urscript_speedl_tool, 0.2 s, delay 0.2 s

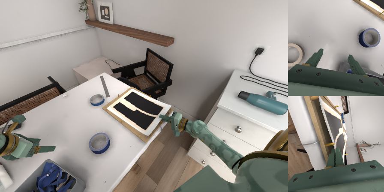R 106 584 423, -79 27 55, -21 -96 17, 2. L -428 495 215, 14 91 39, 94 1 -35, 80. Base. Head -29 44. Camera 1364, 0 69 72, 100 0 0

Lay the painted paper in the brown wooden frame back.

speedl(in_tool([0.021, 0.006, 0.015, -0.03, -0.08, 0.05]), a=5) # right
rq_move(254) # right
speedl(in_tool([0.000, 0.000, 0.000, 0.00, 0.00, 0.00]), a=5) # left
rq_move(70) # left
set_base([0.000, 0.000, 0.00])
set_head([0.00, 0.00])
